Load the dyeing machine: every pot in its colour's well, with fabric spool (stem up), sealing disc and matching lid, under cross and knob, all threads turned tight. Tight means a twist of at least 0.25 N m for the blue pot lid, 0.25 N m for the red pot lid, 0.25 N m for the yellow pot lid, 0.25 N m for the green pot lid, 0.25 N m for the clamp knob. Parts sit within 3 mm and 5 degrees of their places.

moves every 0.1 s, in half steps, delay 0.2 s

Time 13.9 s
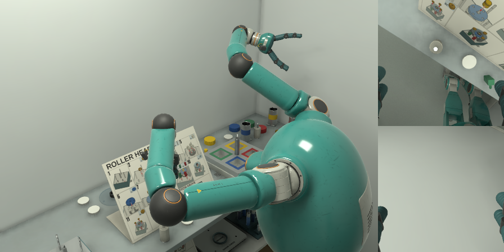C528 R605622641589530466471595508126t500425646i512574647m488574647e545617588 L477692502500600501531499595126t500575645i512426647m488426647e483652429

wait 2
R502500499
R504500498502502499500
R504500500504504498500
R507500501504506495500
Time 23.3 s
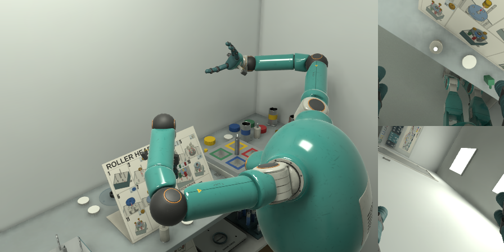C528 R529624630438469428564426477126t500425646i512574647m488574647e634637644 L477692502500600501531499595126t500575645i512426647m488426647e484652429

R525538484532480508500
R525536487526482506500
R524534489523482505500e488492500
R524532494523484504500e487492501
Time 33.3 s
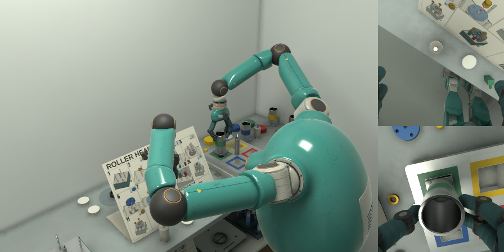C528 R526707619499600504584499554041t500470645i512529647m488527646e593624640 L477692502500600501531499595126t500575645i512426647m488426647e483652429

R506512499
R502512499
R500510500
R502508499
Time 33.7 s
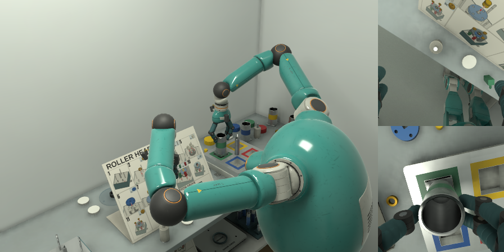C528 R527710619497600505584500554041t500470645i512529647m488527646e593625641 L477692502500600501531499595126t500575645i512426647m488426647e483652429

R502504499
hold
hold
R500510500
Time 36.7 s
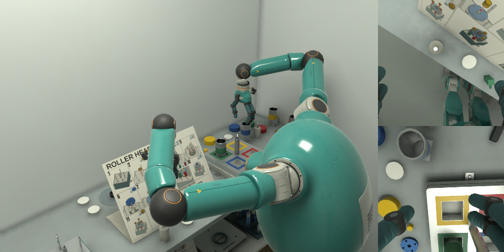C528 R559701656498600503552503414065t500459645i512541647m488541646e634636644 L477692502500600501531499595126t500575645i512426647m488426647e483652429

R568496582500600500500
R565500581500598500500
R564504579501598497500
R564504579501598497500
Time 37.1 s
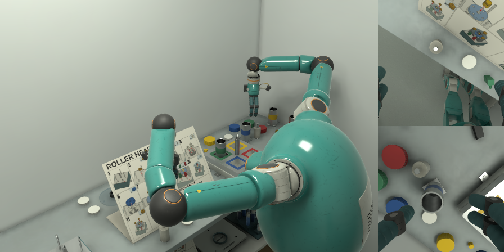C528 R573700674498600501479501402065t500459645i512541647m488541646e643641642 L477692502500600501531499595126t500575645i512426647m488426647e483652429

R567506580502598499500
R567510580502598499500
R567510580501598497500
R565512581501598497500
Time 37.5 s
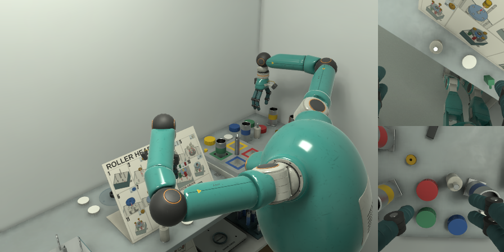C528 R588701691499600501418500442065t500459645i512541647m488541646e644642642 L477692502500600501531499595126t500575645i512426647m488426647e483652429

R564520579502594499500
R559528570502586499500
R541538550502560499500
R521542525502530499500
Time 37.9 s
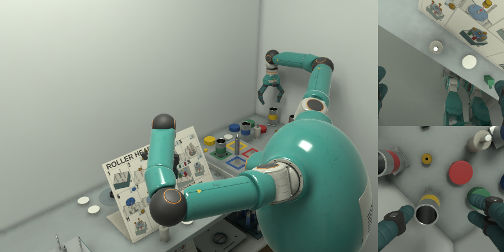C528 R602705708500600500401500511065t500459645i512541647m488541646e638641644 L477692502500600501531499595126t500575645i512426647m488426647e483652429

R508528510502512499500
hold
hold
hold
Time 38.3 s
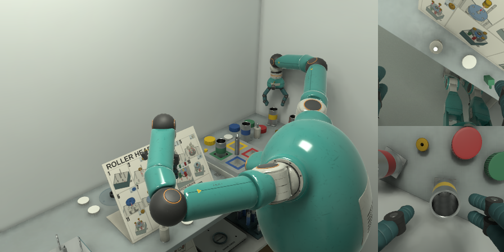C528 R607712713500600500405500533065t500459645i512541647m488541646e635642646 L477692502500600501531499595126t500575645i512426647m488426647e483652429

R499514507500498500500
R496528514
R498538513
R499538507t500504500i500496500m500496500
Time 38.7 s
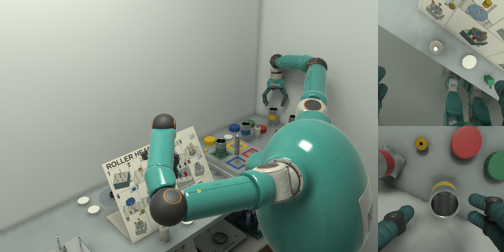C528 R607714714500600500405500532065t500459645i512541647m488541646e632643647 L477692502500600501531499595126t500575645i512426647m488426647e483652429

R501534502t500512500i500488500m500488500
R500528500i500488500
R500516500t500511500i500488500m500489500
R500506500t500506499i500495499m500495499
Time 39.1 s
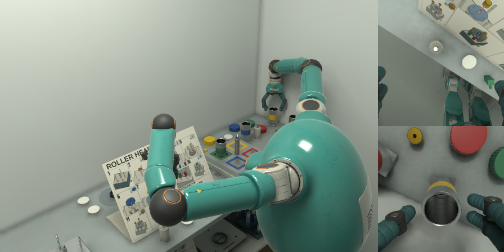C528 R606721716500600500405500532053t500465645i512535647m488535646e630645648 L477692502500600501531499595126t500575645i512426647m488426647e483652429

Rt500514496i500490497m500490497
Rt500523492i500484495m500483495
hold
Rt500523493i500483496m500483496
Rt500521493i500484496
hold
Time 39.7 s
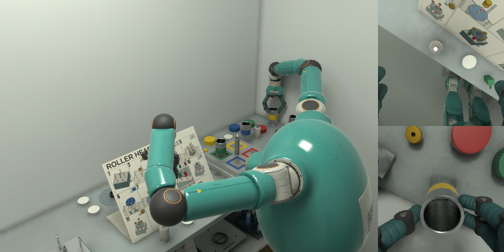C528 R606723716500600500405500532040t500471645i512528646m488529646e630645648 L477692502500600501531499595126t500575645i512426647m488426647e483652429

Rt500520494i500485496m500484496
hold
Rt500519494
hold
R500496500i500486497m500485497
R498476501
R496454497500496500500
R486434483500480500500
R473424463500462500500t500518495m500485496
R456428444498444501500
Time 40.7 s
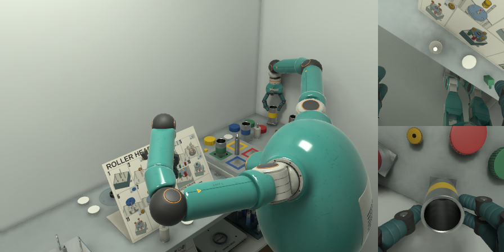C528 R606717715500600500404500529040t500472645i512529647m488529647e633643646 L477692502500600500531500595126t500575645i512426647m488426647e483652429

R446438431498430501500t500516495i500487496m500486496
R442444424498424501500i500487497
R442444424498422501500t500516496i500488497m500487497
R439450422498420501500
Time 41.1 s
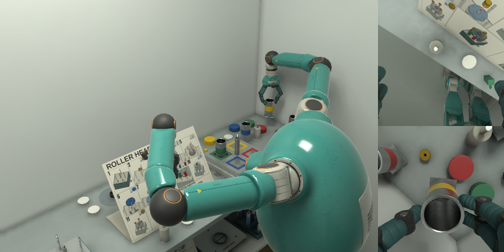C528 R596703703500600500401500484040t500471645i512529647m488529646e642641643 L477692502500600500531500595126t500575645i512426647m488426647e483652429

R437460418498418501500
R438474416496416502500
R435484415496414502500t500515496i500489497m500488497
R435496415498414501500t500514496
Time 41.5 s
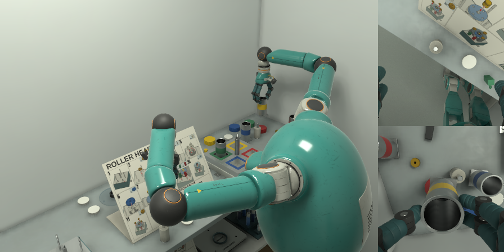C528 R583693685500600501428501430041t500471645i512529647m488529647e643640642 L477692502500600500531500595126t500575645i512426647m488426647e483652429

R434506413498416501500
R435512415498418501500
R438518416498418501500
R438524416496418502500e455484509
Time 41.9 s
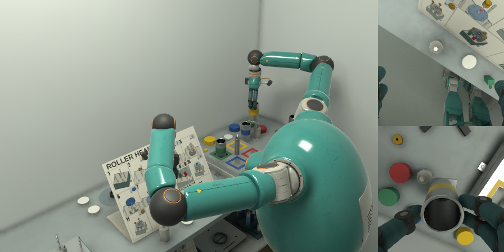C528 R568693667499600501485501401041t500471645i512529647m488529647e638639643 L477692502500600500531500595126t500575645i512426647m488426647e483652429

R439528417496418502500
R440528419498422501500i500490497m500489497
R444534423500428500500
R457524442498444501500
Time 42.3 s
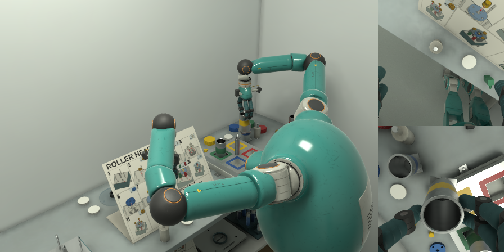C528 R554699648499600501546501411041t500471645i512529647m488529646e627636646 L477692502500600501531500595126t500575645i512426647m488426647e483652429

R473516463498462501500
R489506483498482501500
R497500495
hold
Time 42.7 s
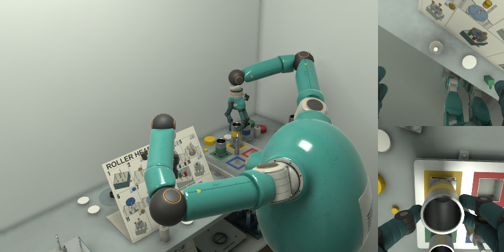C528 R546705637499600501575501434041t500471645i512529646m488529646e619635647 L477692502500600500531500595126t500575645i512426647m488426647e483652429

hold
R503504501504500503500
R504510500505500504500
R504512500
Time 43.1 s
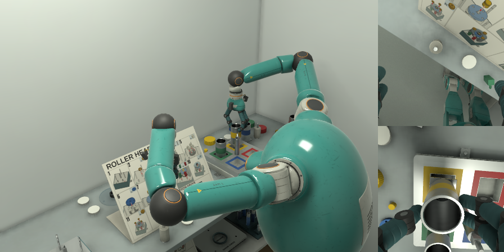C528 R546705637499600501576501434041t500471645i512529646m488529646e619635647 L477692502500600501531499595126t500575645i512426647m488426647e483652429

R503512501
R500512500
R500510500
hold
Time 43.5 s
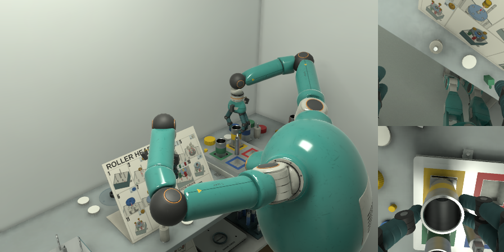C528 R546708637497600503575504435041t500471645i512529646m488529646e620636647 L477692502500600501531499595126t500575645i512426647m488426647e483652429

Rt500515496i500489498m500488497
hold
hold
R499510498
R499524498
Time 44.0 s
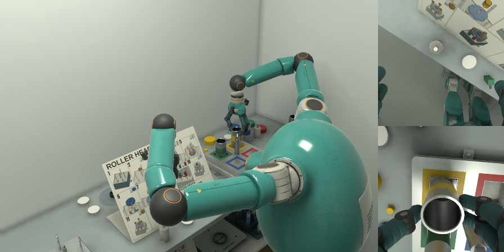C528 R546710637497600502576504435041t500471645i512529647m488529646e620636647 L477692502500600501531500595126t500575645i512426647m488426647e483652429

R500524500
R500516500
R500506500
hold
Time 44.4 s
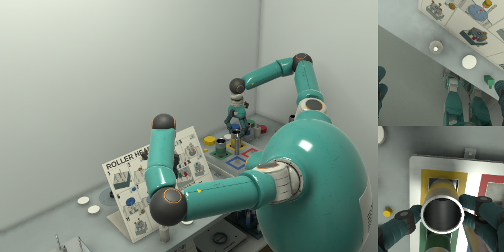C528 R546714637497600502576504435041t500471645i512529647m488529646e619638648 L477692502500600500531500595126t500575645i512426647m488426647e483652429

hold
Rt500514496i500490498
R500502500t500510497i500492498m500491498
Rt500503499i500497499m500497499
Rt500499500i500501500m500501500
Rt500498500i500502500m500502500
R500498500t500497500i500503500m500503500
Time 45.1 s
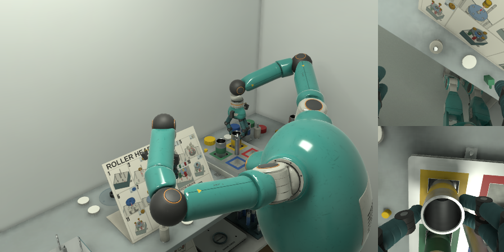C528 R546715637497600503576504435043t500470645i512530646m488531647e619638648 L477692502500600501531499595126t500575645i512426647m488426647e483652429

R500480500t500496500i500504500m500504500
R500458500500496500500t500492500i500508500m500508500
R499438498500476500500i500506500m500505500
R496426493499450498500t500496500i500503500m500502500e504478491
R489434472498428496500t500495500i500504500m500504500
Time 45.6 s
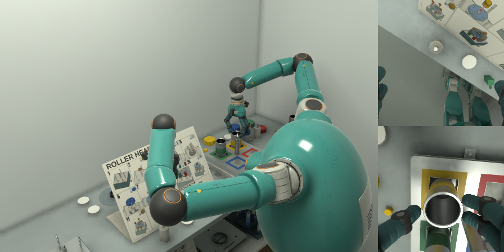C528 R546709637497600502578504437054t500464645i512536647m488536647e620636647 L477692502500600501531499595126t500575645i512426647m488426647e483652429

R483450448498412496500
R481464433498406496500
R481470433496412497500t500498500
R485478444496432497500e467484493
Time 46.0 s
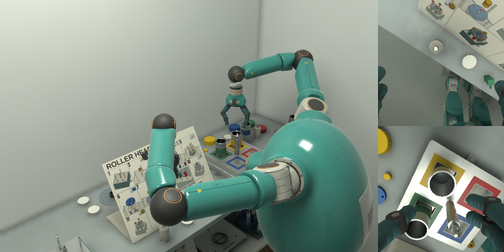C528 R544696629498600502599502489064t500459645i512540647m488540647e616632646 L477692502500600500531500595126t500575645i512426647m488426647e483652429

R490488462497454499500e477486495
R495494482498476501500
R499498494
hold
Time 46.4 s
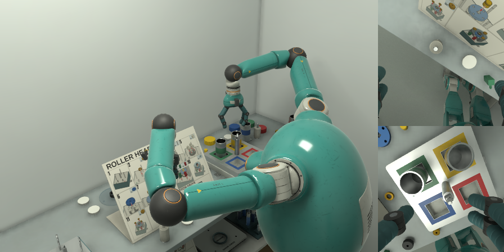C528 R541692618500600500594500534066t500458645i512541647m488541647e610630645 L477692502500600501531499595126t500575645i512426647m488426647e484651429

hold
B499500499
B495502489
B488506471
B481510456
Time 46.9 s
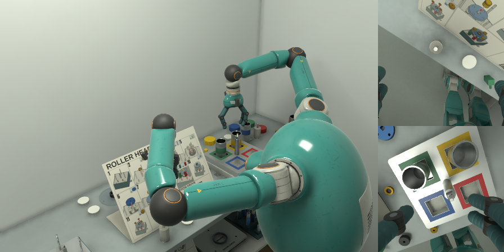C528 R541692618500600500594500535066t500458645i512541647m488541647e612630644 L477692502500600500531500595126t500575645i512426647m488426647e483652430

B478511451
B481510458
B489506475
hold
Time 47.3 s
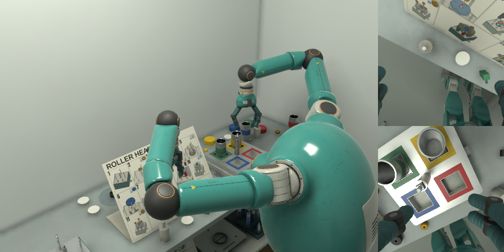C528 R560692616499600500597501522066t500458645i512541647m488541647e635630632 L482692509500600501543499590126t500575645i512426647m488426647e478652437

hold
hold
hold
hold
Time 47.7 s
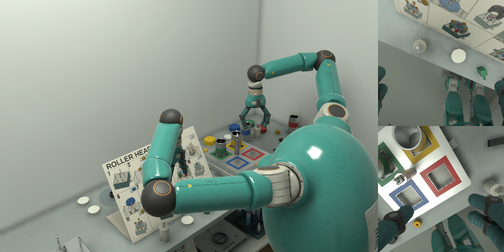C528 R563692616500600500598500520066t500458645i512541647m488541647e636630631 L482692511500600500546500589126t500575645i512426647m488426647e477652438

hold
hold
R499498518500506500500 L492512493500492500500t500496500i500504500m500504500
R501492540500512500500 L484526482500484500500t500488500i500512500m500512500
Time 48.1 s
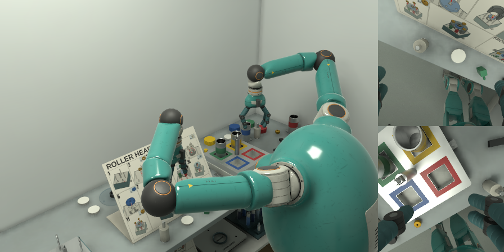C528 R564692615499600500598501520066t500458645i512541647m488541647e636630631 L482692511500600501546499589126t500575645i512426647m488426647e477652438

R503490569500522500500 L474546470500470500500t500488500i500512500m500512500
R501490593500530500500 L465564461500458500500t500490500i500511500m500511500
R499494607502534499500 L465578461500454500500t500493500i500511500m500511500
R499500610502534499500 L470578468500454500500t500494500i500511500m500511500
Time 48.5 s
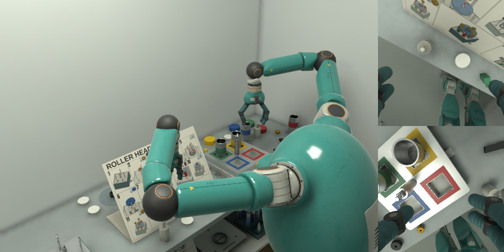C528 R564690626499600500600501507066t500458645i512541647m488541647e639631631 L478699506500600500530499595109t500564646i512438647m488438647e480653430

R501512608502534499500 L481562479500464500500t500494500i500511500m500511500
R502524607502536499500e479506506 L491542492500478500500t500494500i500511500m500511500
R501540603502536499500 L497520500500490500500t500493500i500511500m500511500
R501550596503534500500 L500506500500496500500t500492500i500511500m500511500
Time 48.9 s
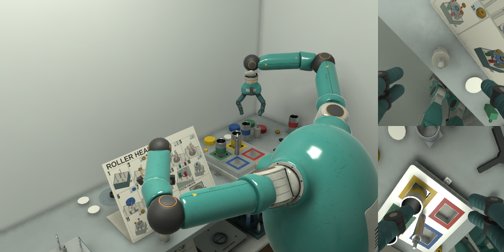C528 R564691650500600499598500481066t500458645i512541647m488541647e635633633 L472714500501600500501500600089t500556646i512450647m488450647e482656425

R502562587503530500500 Lt500491500i500512500m500512500
R502570577503526500500 Lt500491500i500512500m500512500
R501568550503518500500 Lt500491500i500512500m500512500
R498554524503510500500 Lt500492500i500512500m500512500
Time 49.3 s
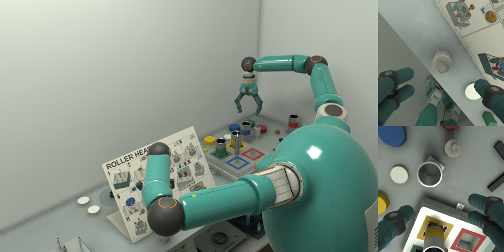C528 R565703671500600499591499458066t500458645i512541647m488541647e628639635 L472716500501600500497500600067t500547646i512463647m488463647e482656425

R499530508 Lt500489500i500511500m500511500
Lt500488500i500506500m500506500
Lt500488500i500505500m500505500
Lt500488500
